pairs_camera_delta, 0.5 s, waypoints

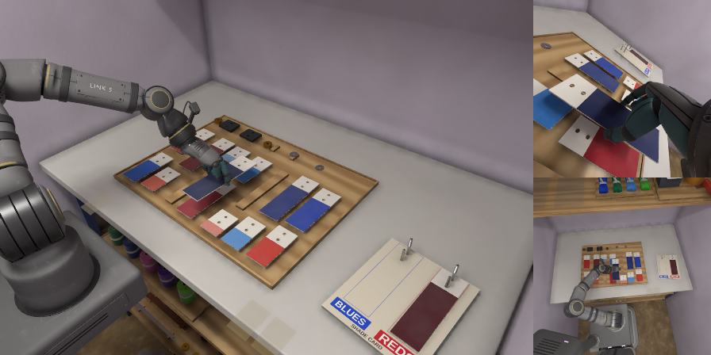R -113 -1 927, 20 66 72, 73 39 -56, 33, tips 12 8 105, 13 69 105, 5 38 53. Base. Camera 651, -4 -79 -62

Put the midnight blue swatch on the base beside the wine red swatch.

position x=+177 y=+75 z=-108 rotation rx=+0.4 ry=+1.7 rz=+0.2 grip=-16 thumb thumb_x=+1 thumb_y=+16 thumb_z=-2 index index_x=+1 index_y=-16 index_z=-2 middle middle_x=+0 middle_y=+0 middle_z=+0 | base forward=+0 left=+0 turn_left=+0.0
